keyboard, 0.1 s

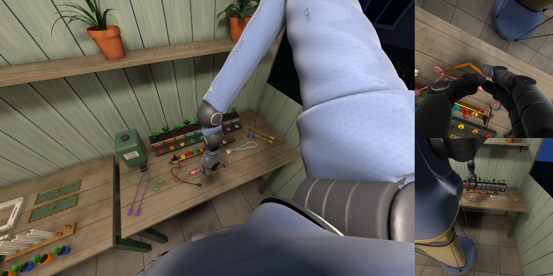R 20 650 347, 0 100 0, -69 0 -73, 0, tips 0 -9 176, 15 3 178, -15 7 178. Base. Camera 1736, 0 75 66, 100 0 0

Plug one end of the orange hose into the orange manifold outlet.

> d1 w2
